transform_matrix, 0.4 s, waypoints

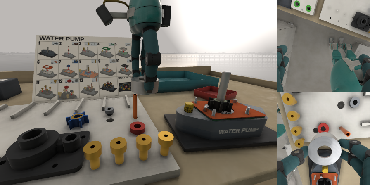R 396 -171 135, -1 -1 -100, 95 -32 -1, 51, tips 0 -34 145, 12 34 146, -12 34 146. L 343 275 398, 0 0 -100, 0 -100 0, 126, tips 0 75 145, 12 -74 147, -12 -74 147. Base. Head -29 18. Camera 190 -45 188, 83 -45 -31, -48 -88 0
right matrix: 0.319 0.948 -0.011 0.396 0.948 -0.319 -0.006 -0.171 -0.009 -0.008 -1.000 0.135; gripper: 0.051; thumb: 0.000 -0.034 0.145; index: 0.012 0.034 0.146; middle: -0.012 0.034 0.146
left matrix: 1.000 0.002 0.001 0.343 0.002 -1.000 0.000 0.275 0.001 0.000 -1.000 0.398; gripper: 0.126; thumb: 0.000 0.075 0.145; index: 0.012 -0.074 0.147; middle: -0.012 -0.074 0.147
base: 0.000 0.000 0.000
head: -0.499 0.319

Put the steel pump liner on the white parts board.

right matrix: 0.288 0.958 -0.008 0.423 0.958 -0.288 0.002 -0.102 0.000 -0.008 -1.000 0.067; gripper: 0.036; thumb: 0.000 -0.019 0.142; index: 0.012 0.022 0.144; middle: -0.012 0.022 0.144
left matrix: 1.000 0.002 0.000 0.344 0.002 -1.000 -0.001 0.275 0.000 0.001 -1.000 0.398
head: -0.496 0.317
